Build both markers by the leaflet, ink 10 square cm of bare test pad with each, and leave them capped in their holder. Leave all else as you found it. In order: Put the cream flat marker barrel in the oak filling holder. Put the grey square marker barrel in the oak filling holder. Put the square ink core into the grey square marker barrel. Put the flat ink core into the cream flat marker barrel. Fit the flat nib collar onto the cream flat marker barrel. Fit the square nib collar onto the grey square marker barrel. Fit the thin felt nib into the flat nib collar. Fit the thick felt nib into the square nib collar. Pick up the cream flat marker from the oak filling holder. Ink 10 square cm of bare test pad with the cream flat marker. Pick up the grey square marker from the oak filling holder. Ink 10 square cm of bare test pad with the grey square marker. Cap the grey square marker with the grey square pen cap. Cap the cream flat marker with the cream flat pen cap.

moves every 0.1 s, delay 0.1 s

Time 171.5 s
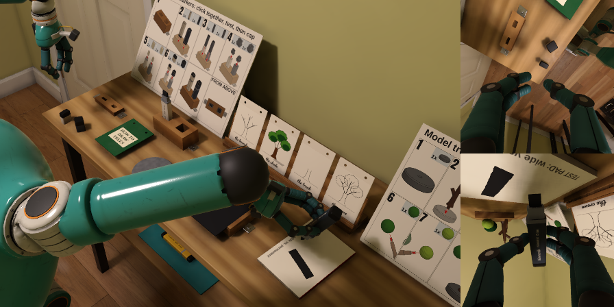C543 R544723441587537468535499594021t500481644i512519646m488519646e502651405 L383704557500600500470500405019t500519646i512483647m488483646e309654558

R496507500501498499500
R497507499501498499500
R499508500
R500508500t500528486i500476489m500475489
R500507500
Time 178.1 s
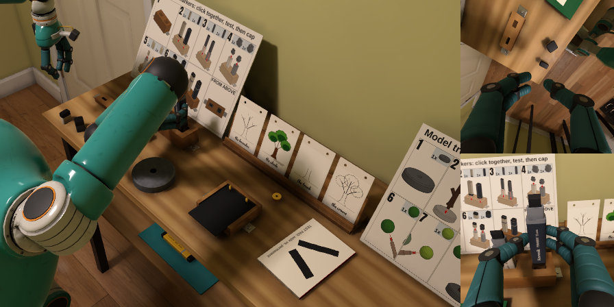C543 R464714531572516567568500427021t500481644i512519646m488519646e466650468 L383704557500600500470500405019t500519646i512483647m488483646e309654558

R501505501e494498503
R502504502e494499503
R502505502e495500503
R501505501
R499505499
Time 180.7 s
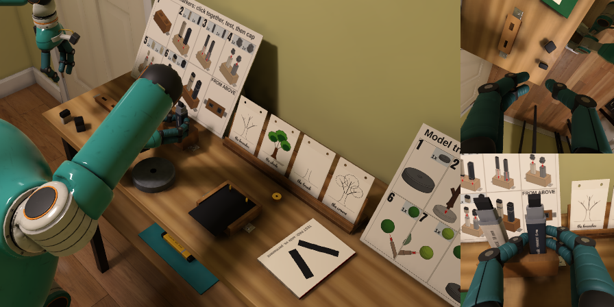C543 R465727531572516567568500427022t500480645i512519646m488519646e463657473 L384707556500600501462501407029t500524646i512477647m488477646e310654558

Rt500497500i500503500m500504500 L509520487501526498500t500502500
R500500499t500495500i500505500m500506500 L509520487502526498500
R497499497t500495500i500505500 L508520487502525499500
R494498495t500496500 L508521487502525499500e508500504
R490495491e490492503 L508523488501524498500
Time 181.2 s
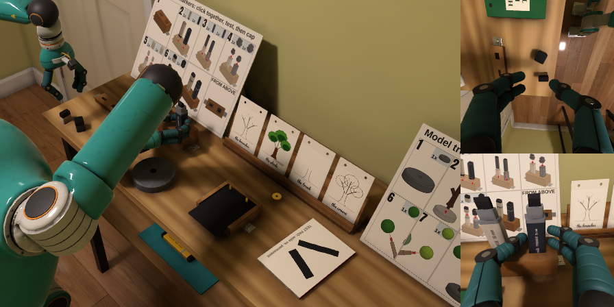C543 R464726530572516567568500427033t500474645i512525646m488525646e463657473 L389717549504600503424505435038t500528646i512473647m488473646e313656560

R487493487500501500500e482486505 L507523489501521498500
R488488479497505500500e483480502 L504522492501514499500
R492484472493509500500e484473498 L503518496501508499500
R501485465487515501500e493473493 L502511498500504500500
R511487461482521503500e507476487
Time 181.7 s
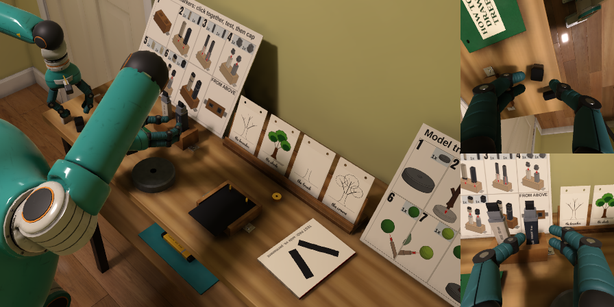C543 R459721519578521559561495421037t500472645i512527646m488527646e455646473 L392729544507600503407508463038t500528646i512473647m488473646e318658563

R517489459479522506500
R519490459478520509500
R520490458478518512500
R522490458478516515500
R522490457480513519500
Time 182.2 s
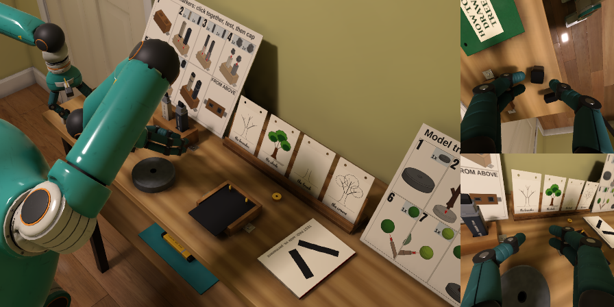C543 R467716498587546520536471411037t500472645i512527646m488527646e465637463 L392730544507600503407507464038t500528646i512473647m488473646e318658563

R523490455481510522500
R524490454484507524500
R524490453487504526500
R525490451490501528500
R525490451494499529500
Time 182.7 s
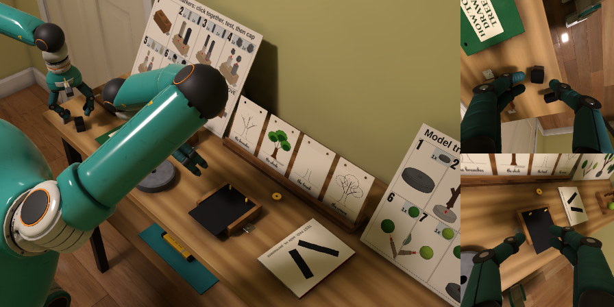C543 R480711470557581487540458419037t500472645i512527646m488527646e491633419 L392730544507600502407507464038t500528646i512473647m488473646e318658563

R525490451498497528500
R524490451502494527500
R522492454505493524500
R520493458507493520500
R516494468507494515500
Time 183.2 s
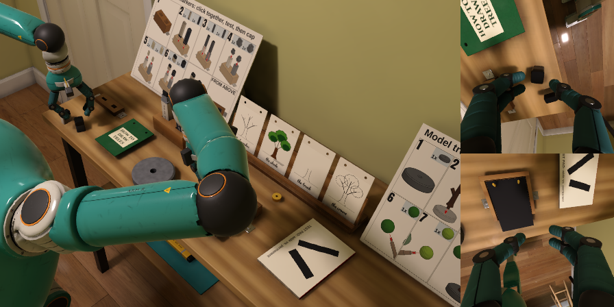C543 R491706447516598491561483423037t500472645i512527646m488527646e495645379 L392730544507600502407507464038t500528646i512473647m488473646e318658563

R511496477506495510500
R506498488503497505500
hold
hold
hold
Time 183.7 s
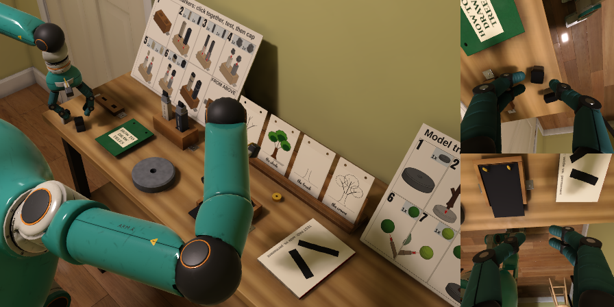C543 R495704437500600501568501427037t500472645i512527646m488527646e490653362 L392730544507600503407507464038t500528646i512473647m488473646e318658563

L500503500500498499500
L501507500500497499500
L501511500500497500500
L501512500500497500500
L500512500
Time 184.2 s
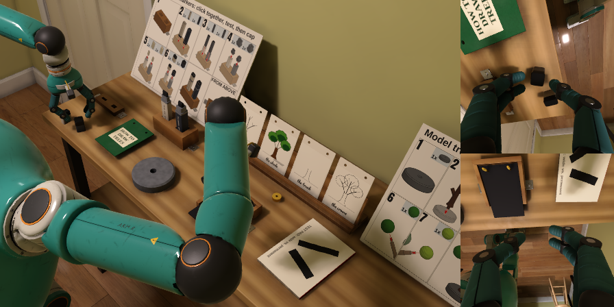C543 R495704437500600500568500427037t500472645i512527646m488527646e490653362 L392732544507600503408508461038t500528646i512473647m488473646e318658563

L500510500t500495500i500504500m500504500
L500507500t500494500i500505500m500505500
L500504500i500505500
L500502500t500494500i500505500m500505500
Lt500494500i500505500m500505500
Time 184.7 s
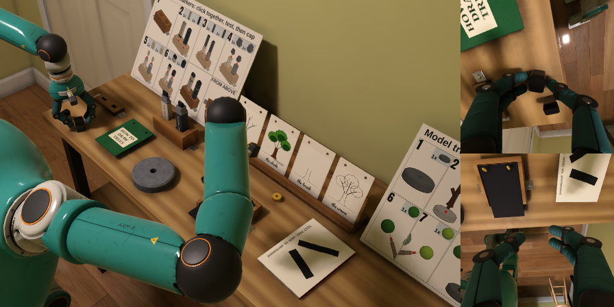C543 R495704437500600500568500427037t500472645i512527646m488527646e490653362 L392737544507600503409508459029t500523646i512477647m488477646e319660564

Lt500494500i500505500m500505500
Lt500499500i500505500m500500501
Lt500493497i500504498m500505498
Lt500481492i500513495m500514495
Lt500471485i500521491m500523491
